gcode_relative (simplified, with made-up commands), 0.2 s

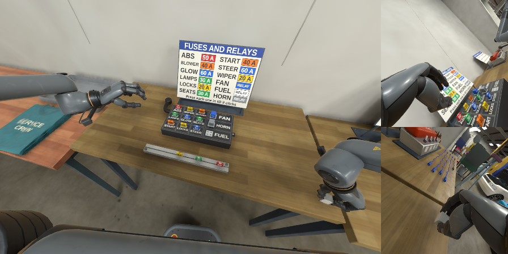R 291 -476 47, -1 -2 -100, -33 -94 2, 21, tips 16 27 123, 25 65 124, 6 64 124, -13 41 64. L 553 245 230, 37 -67 -65, -33 56 -76, 25, tips 16 -26 123, 25 -67 125, 6 -68 124, -13 -40 66. Base. Camera 128 5 582, 65 5 -76, 8 -100 0

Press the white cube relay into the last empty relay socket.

T1 G91 G1 X3.5 Y5.9 Z29.0 A0.0 B0.5 C1.0 S6.7
T1 M100 (index) 0.0 -0.1 -1.0
T1 M100 (middle) 0.0 -0.8 -0.9
T1 M100 (ring) 0.0 0.1 -1.7
